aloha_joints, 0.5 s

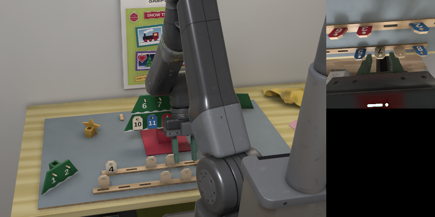R joints -12 41 107 5 53 7, 375 14 77, -36 -1 -93, 3 -100 0, 42. Torso joints 504. Base. Camera -545 274 838, 83 -17 -53, -19 -98 1
[-0.207, 0.719, 1.867, 0.081, 0.919, 0.117, 0.38, 0.504, 0.000, 0.000, 0.000]

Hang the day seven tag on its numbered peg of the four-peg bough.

[-0.204, 0.749, 1.886, 0.095, 0.863, 0.127, 0.38, 0.504, 0.000, 0.000, 0.000]
